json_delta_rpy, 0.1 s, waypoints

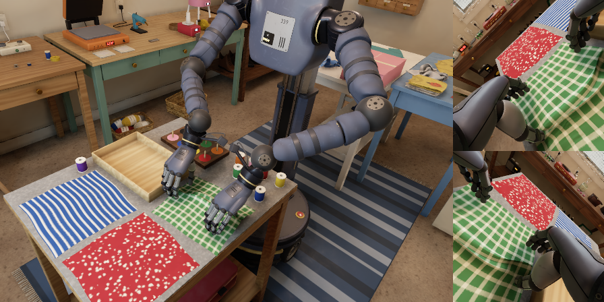R 619 78 813, 3 5 -100, 98 18 3, 62, tips 15 8 124, 21 85 125, 4 85 125, -13 86 122, -28 88 110. L 615 251 812, 2 -4 -100, -99 14 -3, 82, tips 15 2 124, 21 -95 125, 4 -95 125, -13 -95 122, -27 -92 108. Base. Camera 1101 669 1525, -61 -53 -59, -69 72 7

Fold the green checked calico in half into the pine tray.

{"right": {"position": {"x": 3.5, "y": -0.5, "z": 2.6}, "rotation": {"roll": -0.5, "pitch": 1.1, "yaw": -1.6}, "thumb": {"thumb_x": 0.0, "thumb_y": 0.5, "thumb_z": -0.1}, "index": {"index_x": 0.0, "index_y": 0.3, "index_z": 0.0}, "middle": {"middle_x": 0.0, "middle_y": 0.3, "middle_z": 0.0}, "ring": {"ring_x": 0.0, "ring_y": 0.4, "ring_z": 0.0}, "little": {"little_x": 0.0, "little_y": -0.1, "little_z": 0.0}}, "left": {"position": {"x": -0.8, "y": 3.0, "z": 2.0}, "rotation": {"roll": 0.5, "pitch": 0.9, "yaw": 2.5}, "grip": 0.86, "thumb": {"thumb_x": 0.1, "thumb_y": 0.7, "thumb_z": -0.1}, "index": {"index_x": -0.1, "index_y": -0.3, "index_z": -0.2}, "middle": {"middle_x": 0.0, "middle_y": -1.0, "middle_z": -0.3}, "ring": {"ring_x": 0.0, "ring_y": -1.1, "ring_z": -0.2}, "little": {"little_x": -1.2, "little_y": -4.5, "little_z": -2.0}}, "base": {"forward": 0.1, "left": 0.0, "turn_left": 0.0}}
